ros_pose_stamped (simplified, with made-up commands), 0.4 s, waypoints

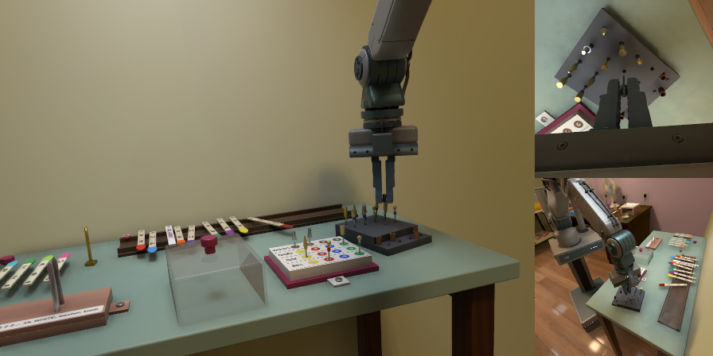R 666 84 78, 0 0 -100, -14 -99 0, 7. Camera -25 176 232, 97 16 -16, 15 -99 -8
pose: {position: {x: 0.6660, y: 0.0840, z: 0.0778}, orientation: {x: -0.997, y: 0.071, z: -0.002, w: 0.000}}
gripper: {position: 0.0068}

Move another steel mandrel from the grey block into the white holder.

pose: {position: {x: 0.6294, y: 0.1351, z: 0.1128}, orientation: {x: -0.993, y: 0.119, z: 0.002, w: 0.001}}
gripper: {position: 0.0000}
